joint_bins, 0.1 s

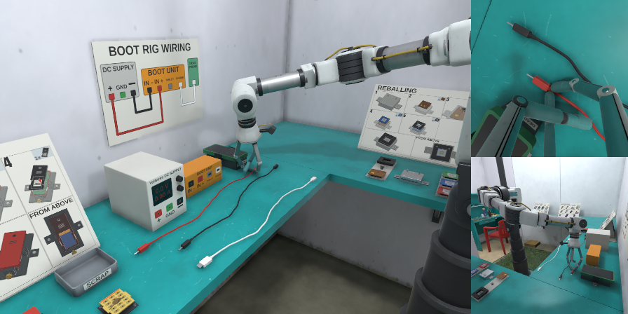R joints 77 18 -92 58 -116 86 127, 652 -138 12, 8 -30 -95, -11 95 -31, 34, tips 0 53 155, 7 5 197, -7 4 196. Torso joints 393. Base. Camera 24 702 487, 60 -71 -38, -76 -65 -1

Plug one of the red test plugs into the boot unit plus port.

128 128 128 128 128 128 128 42 128 128 128 128 128 128 128 129 128 128 128 128 128
